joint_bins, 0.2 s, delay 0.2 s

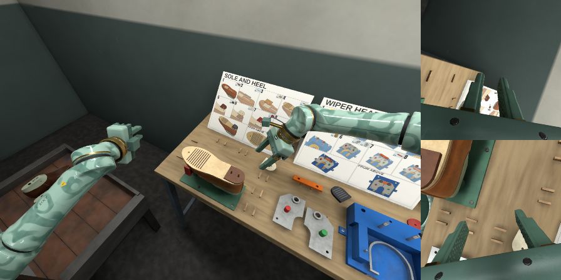R joints 89 42 -109 81 -81 61 -78, 520 -190 929, 0 45 -89, 100 -4 -2, 72. L joints 18 37 -23 119 24 -64 144, 556 251 1024, 91 -8 -41, 40 -5 91, 22. Torso joints 386. Base. Head 0 46. Camera 131 0 1424, 70 0 -72, 0 -100 0

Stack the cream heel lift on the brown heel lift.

125 126 123 117 117 117 175 167 128 128 128 128 128 128 128 51 128 128 128 128 128 128
